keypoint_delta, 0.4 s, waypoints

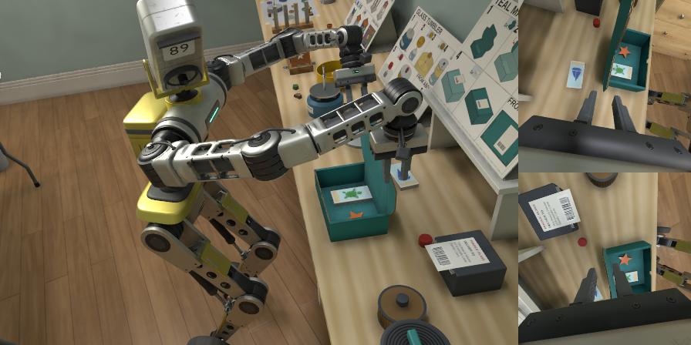R 220 665 787, 0 100 6, -100 1 -7, 29. L 196 684 1118, 4 84 -54, -100 0 -7, 29. Base. Camera 889, -8 61 79, 99 14 0

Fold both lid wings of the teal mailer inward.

R498543501496500498505501499 L501541473505501500496501499 B500500500
